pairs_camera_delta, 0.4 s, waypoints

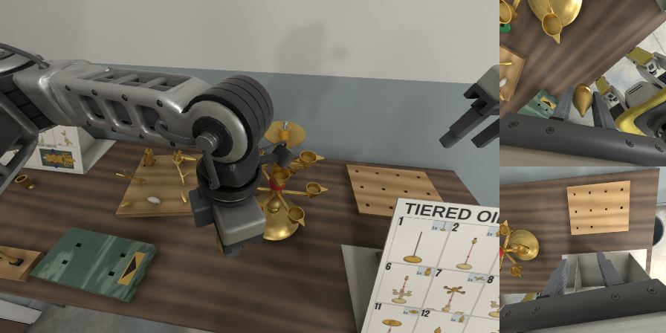R 373 -47 354, 0 57 82, 100 -1 1, 48. L -35 111 319, -9 73 68, 39 65 -65, 31. Base. Head 8 45. Camera 530, 0 -71 -71

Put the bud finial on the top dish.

R: position x=+0 y=+0 z=+0 | L: position x=+46 y=-105 z=-33 rotation rx=-0.2 ry=-20.8 rz=-20.2 grip=-10
